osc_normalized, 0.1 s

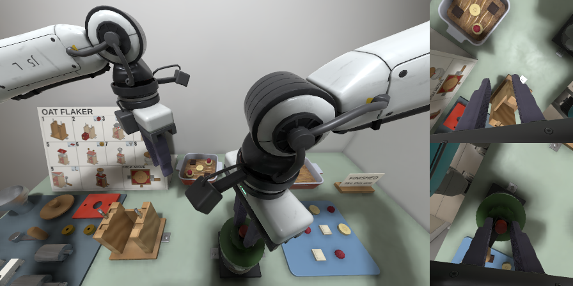R 278 -55 1000, 0 0 -100, 92 40 0, 31. L 401 141 1051, 1 0 -100, -68 -73 -1, 36. Base. Camera 156 2 1318, 79 2 -62, 3 -100 0

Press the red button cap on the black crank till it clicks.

[0.000, -0.003, 0.041, 0.000, 0.000, 0.000, 0.52, 0.000, 0.000, 0.000, 0.000, 0.000, 0.000, 0.43, 0.000, 0.000, 0.000]
